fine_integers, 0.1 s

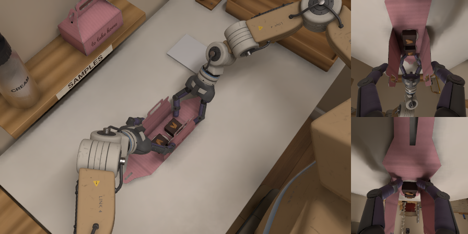R 472 -37 17, 3 62 -78, -100 2 -2, 29, tips 0 -23 146, 0 23 146. L 468 82 110, 0 -65 -76, 100 0 0, 94, tips 0 56 146, 0 -55 147. Base. Camera 185 349 1003, 28 -34 -90, -75 -66 2
47195,-3737,1675,-18135,18362,6056,2945,0,-2288,14590,0,2317,14614,46753,8223,11020,18163,18156,-6697,9435,0,5586,14622,0,-5509,14665,0,0,0

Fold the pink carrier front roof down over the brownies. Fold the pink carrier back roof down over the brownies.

47291,-3831,1095,-18213,18538,5726,2678,0,-2352,14668,0,2076,14712,46769,8217,11025,18164,18152,-6693,9419,0,5576,14622,0,-5508,14664,20,6,0
